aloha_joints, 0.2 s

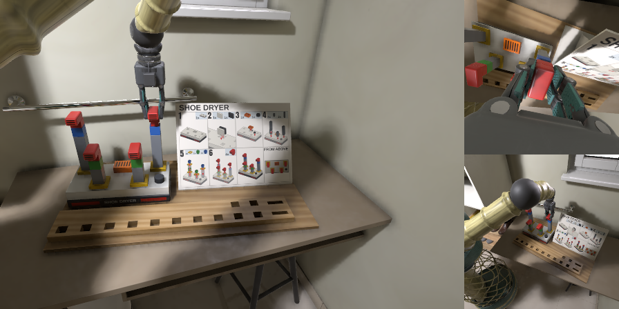R joints 125 21 40 96 -55 -56 22, 786 -85 288, 2 1 -100, 47 -88 0, 31. Torso joints 712. Camera 72 -561 633, 83 24 -51, 32 -95 6
[2.187, 0.360, 0.703, 1.675, -0.959, -0.977, 0.377, 0.28, 0.712]

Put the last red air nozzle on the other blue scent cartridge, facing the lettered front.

[2.182, 0.358, 0.698, 1.677, -0.962, -0.967, 0.380, 0.21, 0.712]
